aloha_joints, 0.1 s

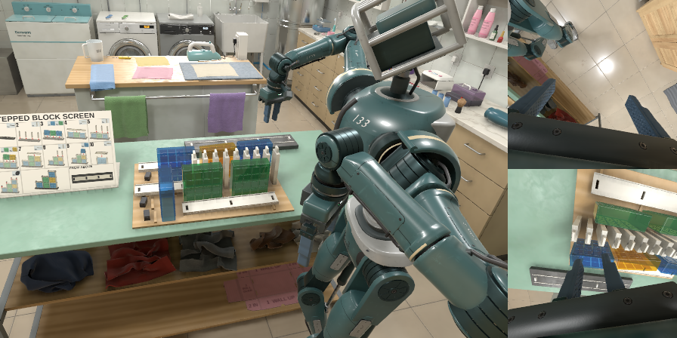R joints 30 113 -33 133 -81 76 -97, 286 -411 311, 6 -8 -100, 79 61 0, 29. L joints 123 89 -95 144 -66 105 -156, 238 302 373, 0 -1 -100, 57 82 -1, 110. Torso joints 483. Base. Camera 405 817 855, -5 -85 -53, -100 1 7
[2.153, 1.550, -1.654, 2.514, -1.144, 1.841, -2.720, 1.00, 0.525, 1.978, -0.569, 2.319, -1.416, 1.320, -1.700, 0.27, 0.483, 0.000, 0.000, 0.000]

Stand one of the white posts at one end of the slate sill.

[2.153, 1.549, -1.654, 2.513, -1.145, 1.841, -2.720, 1.00, 0.537, 2.050, -0.733, 2.358, -1.496, 1.189, -1.600, 0.27, 0.483, 0.000, 0.000, 0.000]
